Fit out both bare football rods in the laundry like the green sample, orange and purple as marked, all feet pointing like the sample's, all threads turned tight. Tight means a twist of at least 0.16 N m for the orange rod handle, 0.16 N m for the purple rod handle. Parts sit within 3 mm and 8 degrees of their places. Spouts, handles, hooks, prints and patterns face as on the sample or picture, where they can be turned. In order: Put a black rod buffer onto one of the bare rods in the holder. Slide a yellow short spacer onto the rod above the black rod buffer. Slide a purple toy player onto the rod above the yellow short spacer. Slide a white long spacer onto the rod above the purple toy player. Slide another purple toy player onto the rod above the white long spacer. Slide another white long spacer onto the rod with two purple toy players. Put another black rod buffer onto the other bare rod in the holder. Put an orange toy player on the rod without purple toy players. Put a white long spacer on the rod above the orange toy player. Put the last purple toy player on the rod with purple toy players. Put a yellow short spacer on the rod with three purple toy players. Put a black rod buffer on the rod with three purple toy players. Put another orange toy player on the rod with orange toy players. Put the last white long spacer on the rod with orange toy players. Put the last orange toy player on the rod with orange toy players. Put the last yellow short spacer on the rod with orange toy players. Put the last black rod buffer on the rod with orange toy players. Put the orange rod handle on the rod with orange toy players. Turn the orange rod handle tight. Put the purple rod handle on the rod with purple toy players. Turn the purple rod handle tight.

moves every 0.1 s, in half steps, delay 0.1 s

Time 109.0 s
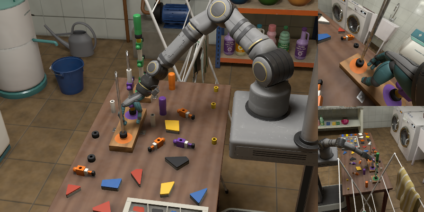C535 R467744578503594465400500492035t512516604i520563606m505562605e551650603

R617486544502456499500
R611492556502460499500
R605498571500464500500
R599504579500470500500
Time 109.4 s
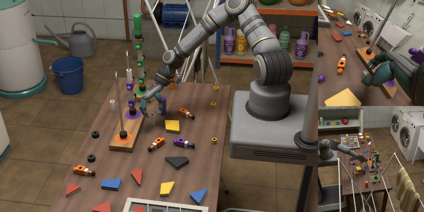C535 R485742586510594468405500470035t512516604i520563606m505562605e562648607

R599510584502478499500
R599516579502484499500
R602520574502490499500
R606522568502494499500
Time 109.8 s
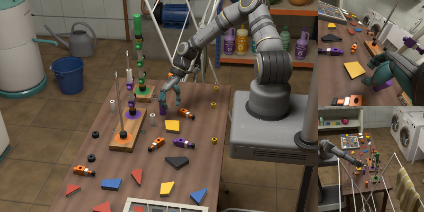C535 R505745603514595470410499457035t512516604i520563606m505563605e577650611

R609524563502496499500
R611524563
R609522563502498499500
R603520563
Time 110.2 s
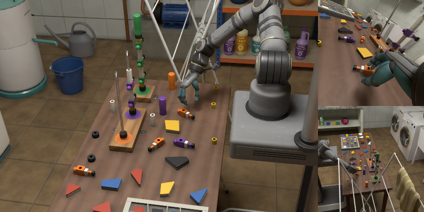C535 R525749614514595471411500455035t512516604i520563606m505563605e589652611

R593516560
R574514547502500499500
R554510535
R528504520
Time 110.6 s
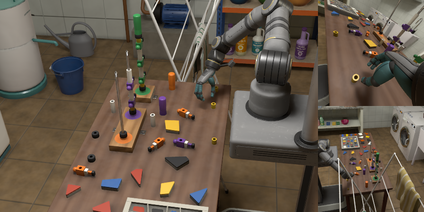C535 R539751623514595473411500455035t512516604i520563606m505563605e596654611

hold
hold
R500500500
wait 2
R505516484
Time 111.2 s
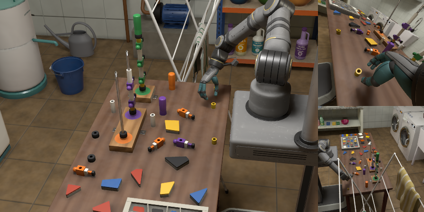C535 R541752625514595473411500455035t512516604i520563606m505563605e596655611

R511532469
R510540467500498500500
R506536479
R501522491
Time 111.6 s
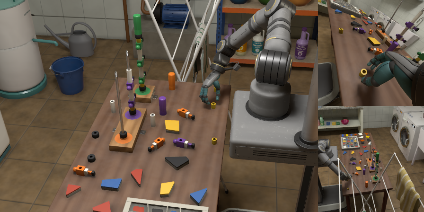C535 R543757620514595473411500455035t512516604i520563606m505563605e597657611

hold
R499502498
hold
hold
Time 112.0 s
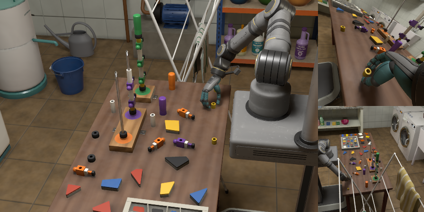C535 R543759620514595473411500454035t512516604i520563606m505563605e597658612

Rt500503500i500496499m501498500
R498500501500502500500t500508500i500490499m501492500
Rt500512500i500487500m500488500
Rt500511500i500489500m500488500
Rt500501500i499500500m500499500
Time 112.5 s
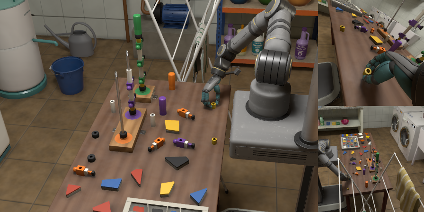C535 R543759620514595473411500455014t512525605i520552606m505552605e597658612

Rt501504499i499499499m500499499
Rt501509497i499497498m500498498
R497494499t501510497i499495498m500496498
R495474497t501509497i499494498m500495498
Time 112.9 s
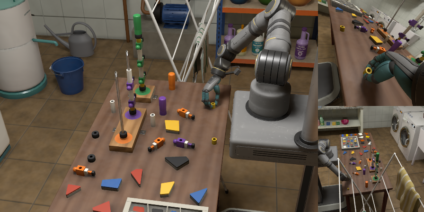C535 R543759620514595473411500455013t513527604i520552605m506552605e597658612

R489450491
R472428473501502502500
R454414454503504503500i500495499
R439414436505510503500
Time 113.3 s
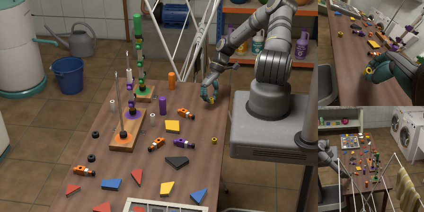C535 R540750617513595473410500456012t513527604i520552605m506552604e598652610

R432418426508514504500
R433418423510522505500
R435414424512528505500
R432416427512528505500
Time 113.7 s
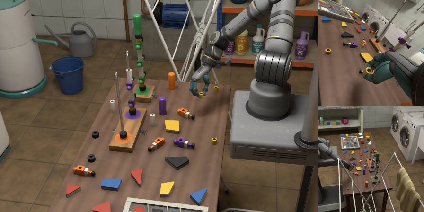C535 R527733603508597478406500467012t513527604i520552605m506552604e597633598

R425420432511522503500
R416426437509516503500
R409428441507510502500
R406430442505508503500
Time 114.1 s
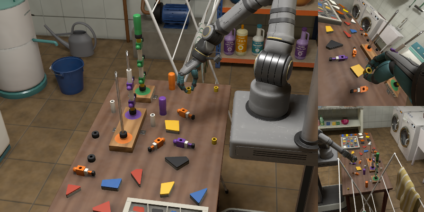C535 R513719591504599484402501478012t513527604i520552605m506552604e591622587

R402430446503506503500
R402430450503504503500
R400428452
R399426455
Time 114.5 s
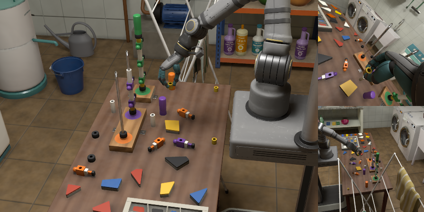C535 R498708583503599487402500481012t513527604i520552605m506552604e584617580

R400426457
R401426461
R402424463498500501500
R400422465496500501500
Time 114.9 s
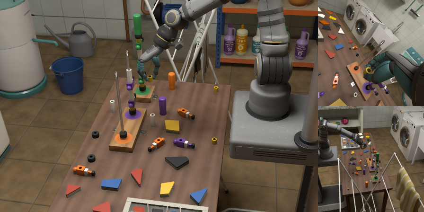C535 R480695575503599487402500481012t513527604i520552605m506552604e574615574

R401422467496500499500
R406424470494498500500
R414430473
R431442481496498499500
